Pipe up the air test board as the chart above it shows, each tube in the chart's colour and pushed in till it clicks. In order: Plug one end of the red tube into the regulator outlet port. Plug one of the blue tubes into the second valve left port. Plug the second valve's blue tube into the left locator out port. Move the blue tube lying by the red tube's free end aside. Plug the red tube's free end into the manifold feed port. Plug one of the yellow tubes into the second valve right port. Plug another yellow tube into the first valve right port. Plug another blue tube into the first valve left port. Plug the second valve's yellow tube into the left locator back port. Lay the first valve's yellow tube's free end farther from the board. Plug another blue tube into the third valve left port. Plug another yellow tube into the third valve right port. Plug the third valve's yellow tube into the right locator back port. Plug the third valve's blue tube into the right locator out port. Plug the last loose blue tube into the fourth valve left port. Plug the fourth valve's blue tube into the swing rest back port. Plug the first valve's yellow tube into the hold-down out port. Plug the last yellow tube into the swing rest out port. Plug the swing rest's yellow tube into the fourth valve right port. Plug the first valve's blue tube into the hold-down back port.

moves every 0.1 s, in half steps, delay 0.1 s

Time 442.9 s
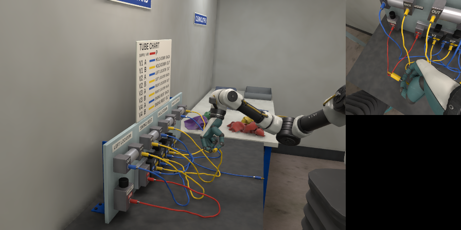C515 R547615537540573444418555514000t517538606i519552607m507545562r490543556l478542551e624597555

B498455507
B498452508
B499451508
B499450508
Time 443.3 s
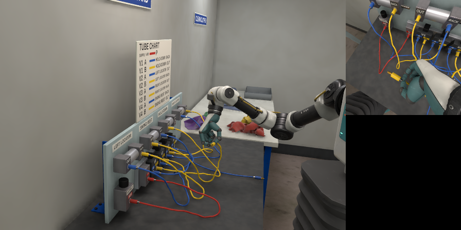C515 R547615555541573445418555512000t517538606i519552607m507545562r490543556l478542551e623597574

B498450508
B498451508
B499454508
B499457507
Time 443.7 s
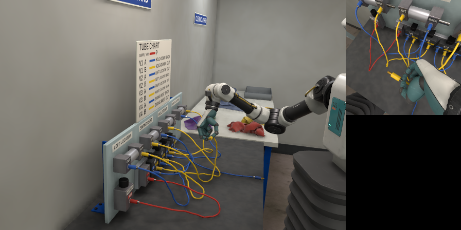C515 R547615573542573446417555510000t517538606i519552607m507545562r490543556l478542551e622597594

B499460507
B499463506
B499469505
B499474504
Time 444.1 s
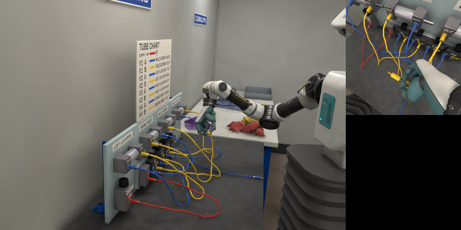C515 R546616587543573447417555508000t517538606i519552607m507545562r490543556l478542551e621598609

B499479504
B499485503
B500493501
hold
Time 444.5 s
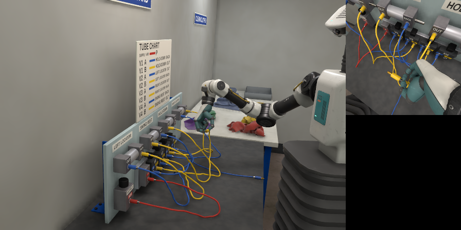C515 R546615593544573447417555507000t517538606i519552607m507545562r490543556l478542551e620598615

hold
hold
hold
hold
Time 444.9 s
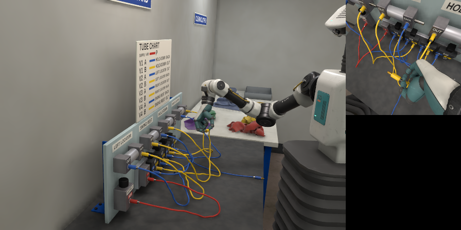C515 R546615592544573447417555508000t517538606i519552607m507545562r490543556l478542551e620598615

R491492511504512502500
R480488520506526505500
R470484532508540506500
R467484540510546507500
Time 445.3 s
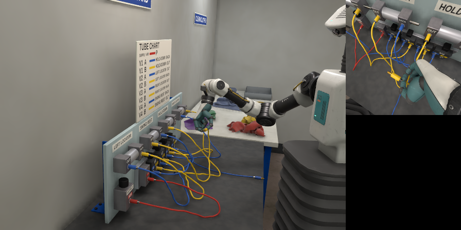C515 R542614596534575444418553522000t517538606i519552607m507545562r490543556l478542551e621596617

R464486545512550508500
R465492548512552508500
R471502549512554508500
R478508549512554508500
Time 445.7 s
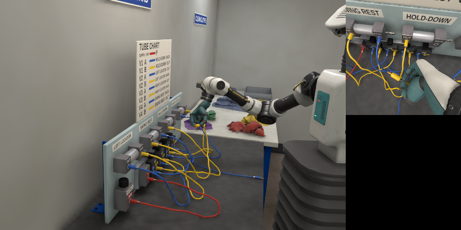C515 R534613606509581442429547553000t516538606i519552607m507545562r490543556l478542551e622595617

R485514548513552506500
R489516548514552504500
R495522546514552502500
R498528548515552500500
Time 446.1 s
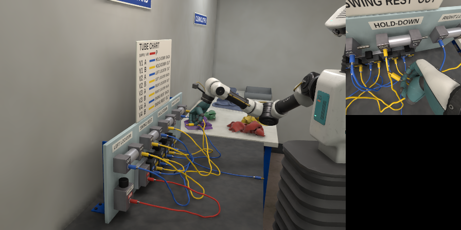C515 R530617616487585450452539579000t516538606i519552607m507545562r490543556l478542551e624599616

R502536549515552500500
R504542550513552499500
R508548545513552499500
R512552541514552498500
